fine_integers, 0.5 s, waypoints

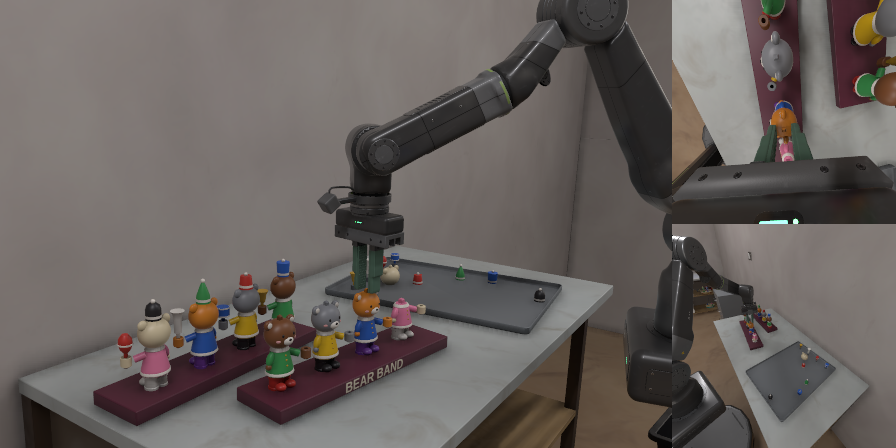R 585 230 144, 0 0 -100, 93 -38 0, 20. Base. Camera 254 1192 458, 37 -91 -21, -93 -38 2
58506,22988,14371,-26060,-17502,15,1990,0,0,0

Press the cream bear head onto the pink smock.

58831,21268,16155,-26059,-17504,54,1990,-11,-6,-2
